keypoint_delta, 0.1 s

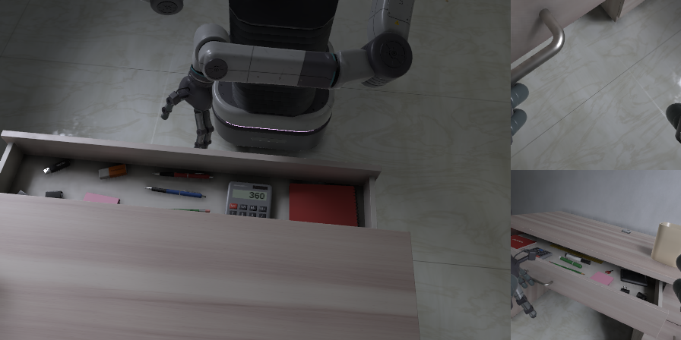R -381 605 790, 30 7 -95, -92 -23 -31, 126, tips 0 -75 146, 12 74 147, -12 74 147. L -150 865 588, -34 88 -34, -71 0 71, 116, tips 0 68 145, 12 -63 147, -12 -67 146. Camera 870, 3 87 49, 100 -3 0

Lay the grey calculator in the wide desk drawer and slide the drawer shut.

R500500500500500499500500499 L497501450493497502498498494t500501500i500494498m500500500
